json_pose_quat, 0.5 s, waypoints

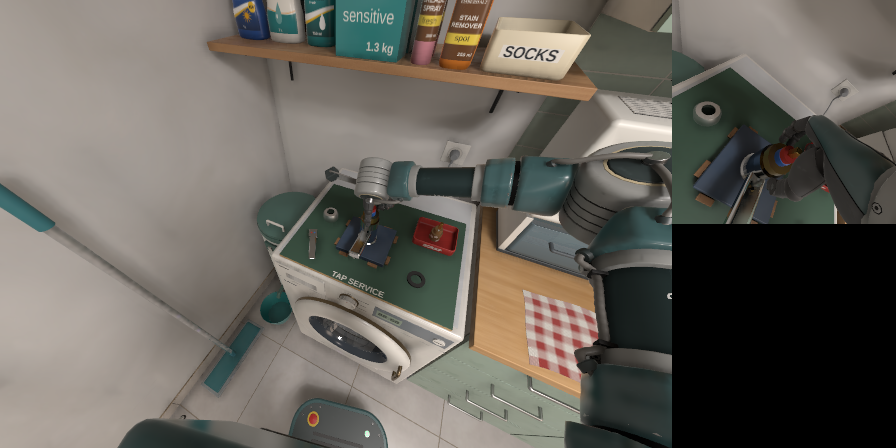R 598 3 134, -1 0 -100, 98 -22 -1, 56, tips 15 11 124, 24 82 126, 6 82 125, -10 41 62, -21 39 56. Base. Head 12 48. Camera 132 14 602, 65 13 -75, 20 -98 0
{"arm": {"position": [0.598, 0.003, 0.134], "rotation": [0.003, -0.781, -0.624, 0.006], "gripper": 0.056, "thumb": [0.015, 0.011, 0.124], "index": [0.024, 0.082, 0.126], "middle": [0.006, 0.082, 0.125], "ring": [-0.010, 0.041, 0.062], "little": [-0.021, 0.039, 0.056]}, "base": [0.000, 0.000, 0.000], "head": [0.202, 0.841]}

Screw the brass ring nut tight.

{"arm": {"rotation": [0.004, -0.461, -0.888, 0.001], "gripper": 0.025, "thumb": [0.017, 0.040, 0.119], "index": [0.023, 0.065, 0.124], "middle": [0.006, 0.067, 0.122], "ring": [-0.010, 0.040, 0.063], "little": [-0.021, 0.040, 0.057]}}
